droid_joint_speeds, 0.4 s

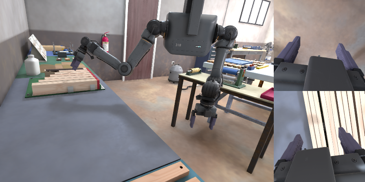R joints 16 25 97 99 4 -99 -46, 75 -821 192, 26 -43 -87, -85 -52 1, 94. L joints 11 -6 -23 91 -3 -104 27, 460 53 26, 0 0 -100, 0 -100 0, 94. Torso joints 542. Base. Camera 1243 -275 489, -93 -4 -35, -7 99 7

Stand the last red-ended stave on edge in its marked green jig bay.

[-0.06, -0.33, -0.55, 0.31, 0.13, 0.03, 0.45, 0.00, 0.00, 0.00, 0.00, 0.00, 0.00, 0.00, 0.00, 0.00, 0.000, 0.000, 0.000, 0.000]
